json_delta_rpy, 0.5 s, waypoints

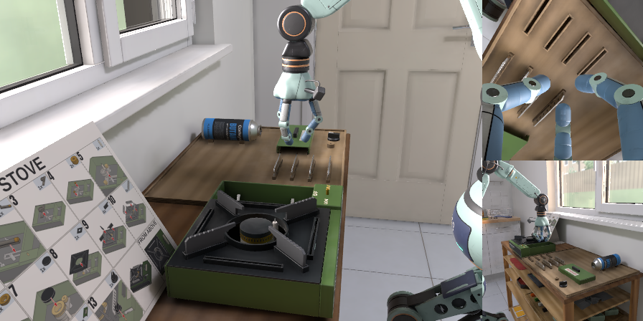R 415 12 146, 0 4 -100, 98 18 1, 31, tips 0 -24 146, 20 12 147, -21 12 146. Base. Camera 293 1041 497, 22 -90 -37, -97 -22 -3

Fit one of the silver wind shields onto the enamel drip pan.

{"arm": {"position": {"x": 10.0, "y": -110.6, "z": -50.0}, "rotation": {"roll": -1.9, "pitch": 0.4, "yaw": -9.1}, "index": {"index_x": 0.0, "index_y": -0.1, "index_z": 0.1}, "middle": {"middle_x": -0.1, "middle_y": 0.0, "middle_z": 0.0}}, "base": {"forward": 0.0, "left": -0.9, "turn_left": 0.0}}
